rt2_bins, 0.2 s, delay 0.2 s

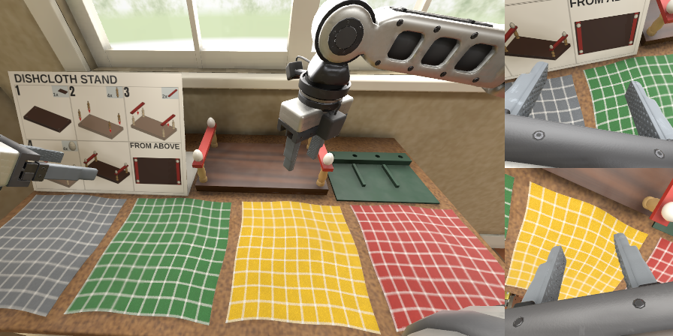R 375 -210 167, 9 1 -100, 26 -97 1, 52. L 472 201 178, 53 -43 -73, -69 -72 -7, 83. Base. Head -18 42. Camera 119 -26 410, 71 -23 -67, -31 -95 0

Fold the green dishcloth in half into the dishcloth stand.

0 124 143 124 127 130 148 134 123 128 123 139 144 108 73 128 128 128 128 128
